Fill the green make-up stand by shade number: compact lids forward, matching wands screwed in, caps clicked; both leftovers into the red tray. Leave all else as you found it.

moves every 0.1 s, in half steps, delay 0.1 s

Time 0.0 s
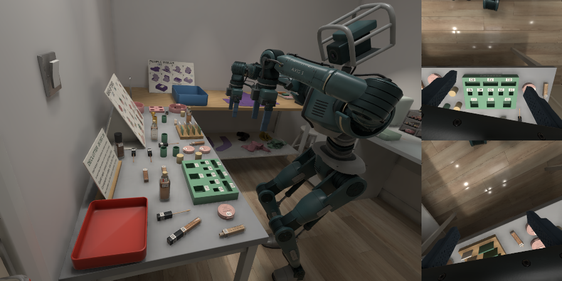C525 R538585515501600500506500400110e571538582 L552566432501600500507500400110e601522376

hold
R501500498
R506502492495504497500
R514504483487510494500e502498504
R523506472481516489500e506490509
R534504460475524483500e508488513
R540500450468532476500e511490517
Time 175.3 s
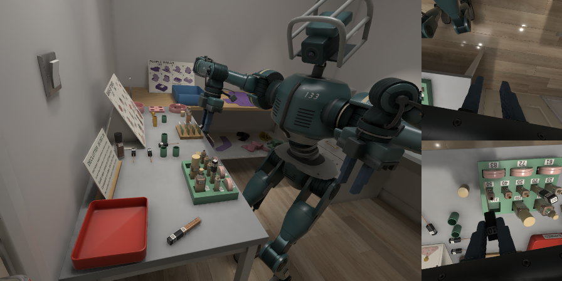C525 R505579439480596482548494412017e494531520 L590570353501600500521500402028e658542337

R531460403478490540500e500460406
R534460402478492540500e509454400
R534460402478492540500e517458396
R535466401479492542500e523466390
R533482404481492540500e529476392
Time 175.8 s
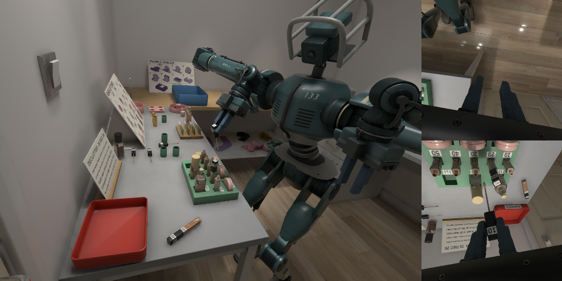C525 R516569409446574460557497418017e497520493 L590570354501600500521500402028e658542337

R528524425483492532500e523502407
R519560450487494523500e514526428
R508568477e503536456
R501554496e499528480
R499530502500500500500
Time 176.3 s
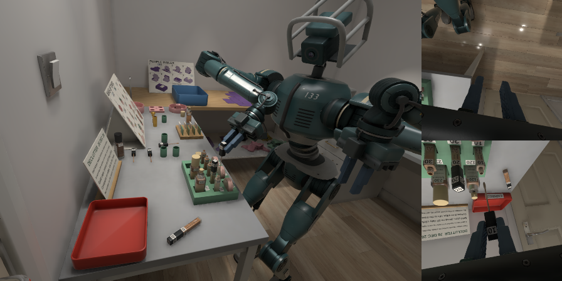C525 R519581400438562452560499420017e501525476 L590570353500600500521500402028e658542337

hold
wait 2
R499500502
R499502502
R500506500
R500510500
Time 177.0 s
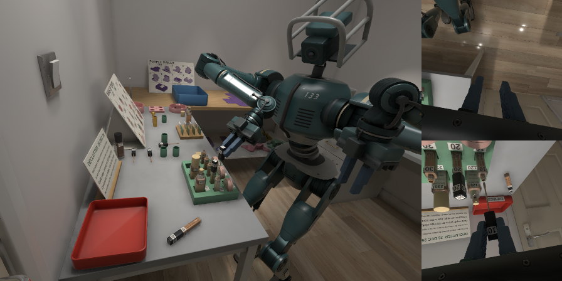C525 R519582400438562452560499420017e501526476 L590570353500600500521500402028e658542337

R500512500
R500512500
R500512500
R500510500
R500510500
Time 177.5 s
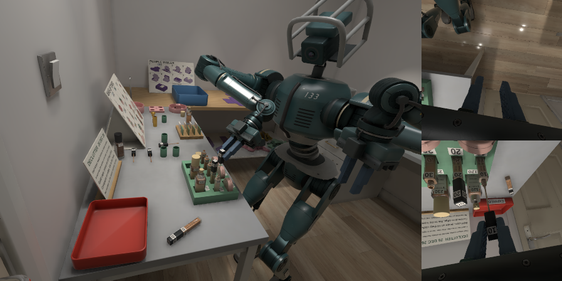C525 R519585400438562452560499420017e501528475 L590570353500600500521500402028e658542337

R500510500
R500510500
R500512500
R500512500
R500510500
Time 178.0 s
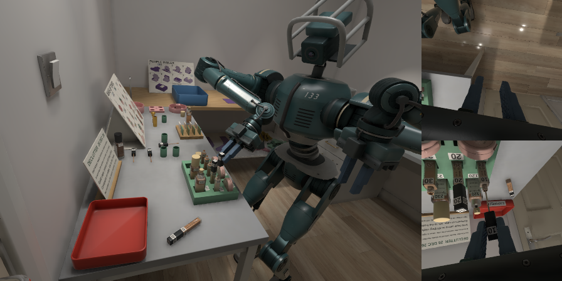C525 R519589400438562452560499420017e500530474 L590570353500600500521500402028e658542337

R500510500
R500512500
R500512500
R502510501
R502510501
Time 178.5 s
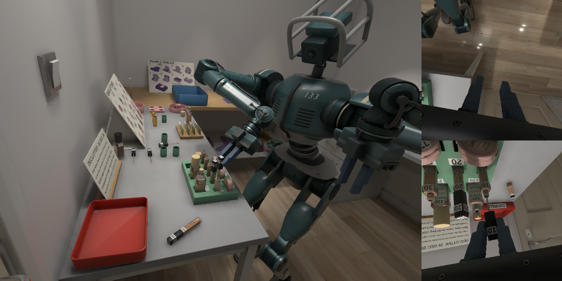C525 R519592400438562452560499420017e500532473 L590570353500600500521500402028e658542337

R500510500
R500512500
R500512500
R500510500e503498495
R500510500
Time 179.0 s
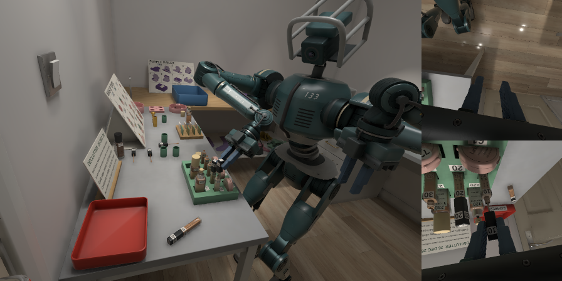C525 R519594400438562452560499420017e500533473 L590570353500600500521500402028e658542337

R500510500
R500512500
R500510500
R500510500
R500508500
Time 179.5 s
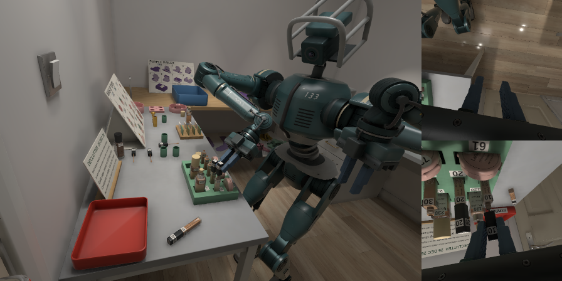C525 R519597400438562452560499420017e500534472 L590570353500600500521500402028e658542337

hold
hold
hold
R500504500
R500508500
R500510500
